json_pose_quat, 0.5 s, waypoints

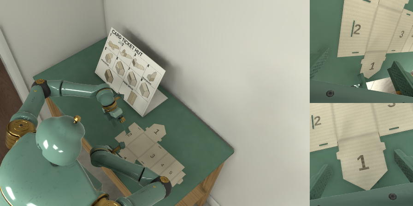R 385 3 34, 56 -5 -82, -7 -100 1, 110. L 481 107 80, -4 -50 -86, -7 -86 51, 110. Base. Camera -84 -545 1483, 46 36 -81, 66 -75 4
{"right": {"position": [0.385, 0.003, 0.034], "rotation": [0.016, 0.955, -0.030, 0.296], "gripper": 0.110}, "left": {"position": [0.481, 0.107, 0.080], "rotation": [0.262, 0.964, -0.038, -0.012], "gripper": 0.110}, "base": [0.000, 0.000, 0.000]}

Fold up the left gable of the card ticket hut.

{"right": {"position": [0.382, 0.005, 0.015], "rotation": [0.017, 0.955, -0.033, 0.295]}, "left": {"position": [0.480, 0.107, 0.080]}}
